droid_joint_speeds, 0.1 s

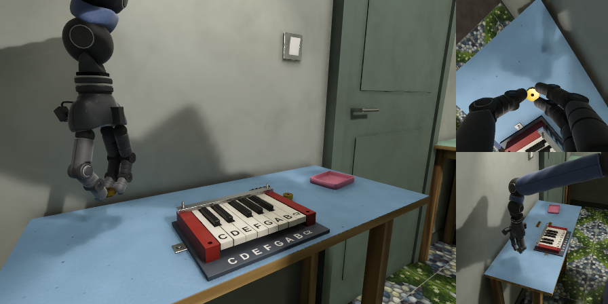R joints 106 6 113 89 65 17 -64, 686 -733 894, -1 0 -100, -53 -85 1, 12, tips 0 -20 176, 15 14 177, -15 15 178. Torso joints 665. Base. Camera 608 -241 1047, -33 -92 -20, -94 34 -1

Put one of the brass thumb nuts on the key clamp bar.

[-0.13, -0.14, -0.25, 0.40, 0.22, -0.32, -1.80, 1.00, 0.000, 0.000, 0.000, 0.000, 0.000, 0.000, 0.000, 0.000, 0.000, 0.001, 0.000, 0.000, 0.00]
